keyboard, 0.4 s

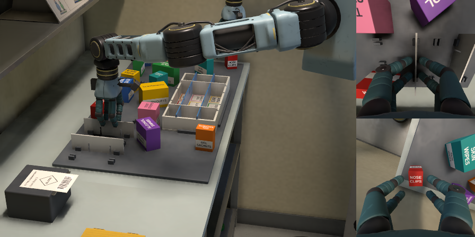R 198 697 2037, -1 100 0, -98 -1 -19, 44, tips 19 -30 131, 19 30 131, -19 31 131, -19 -31 131. L -191 750 1495, 1 100 0, -20 0 -98, 12, tips 19 14 131, 19 -14 131, -19 -14 131, -19 14 131. Base. Camera 810, 0 45 89, 100 0 0

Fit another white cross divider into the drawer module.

L> f1 x12 thumb 0 -5 0 index 0 6 0 middle 0 4 -1 ring 0 -6 0
